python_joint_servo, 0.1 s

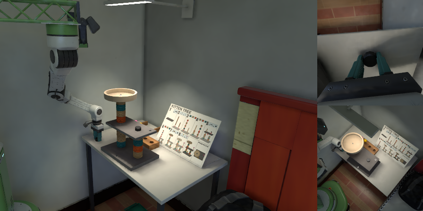R joints -108 52 112 63 -60 -57 4, 523 381 736, 0 0 -100, -43 90 0, 37. Torso joints 595. Base. Camera 299 -1257 1541, 38 87 -31, 92 -39 4
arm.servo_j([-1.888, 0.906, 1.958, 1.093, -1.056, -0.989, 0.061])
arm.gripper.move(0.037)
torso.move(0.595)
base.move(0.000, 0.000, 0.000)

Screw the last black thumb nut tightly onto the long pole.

arm.servo_j([-1.896, 0.916, 1.960, 1.117, -1.055, -1.000, 0.050])
arm.gripper.move(0.029)
